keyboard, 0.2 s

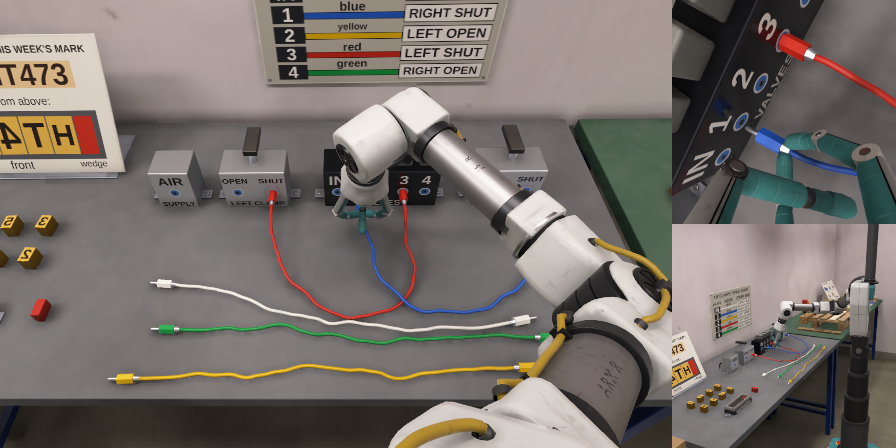R 38 693 593, 1 92 39, -3 39 -92, 35, tips 0 53 154, 7 3 202, -9 6 200. Base. Camera 1594, -1 78 63, 100 2 0

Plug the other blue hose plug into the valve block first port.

> d1 w6 x3
